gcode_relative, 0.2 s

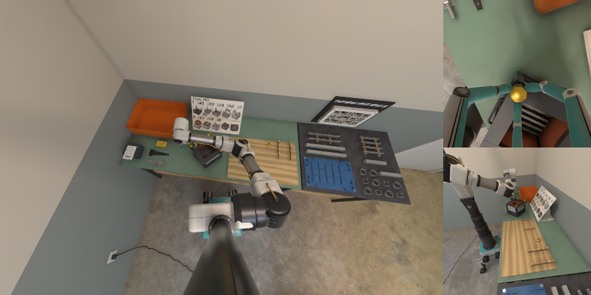R 493 198 951, 0 1 -100, 50 -87 -1, 24, tips 0 -16 199, 16 12 200, -16 10 200. Base. Camera 37 -7 1974, 39 -2 -92, -7 -100 0

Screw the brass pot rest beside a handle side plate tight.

G91 G1 X0.2 Y0.5 Z0.8 A-0.3 B-0.3 C-4.5 S22.4
M100 (thumb) 0.0 -9.6 2.9
M100 (index) 12.6 8.1 4.1
M100 (middle) -14.6 6.6 5.0
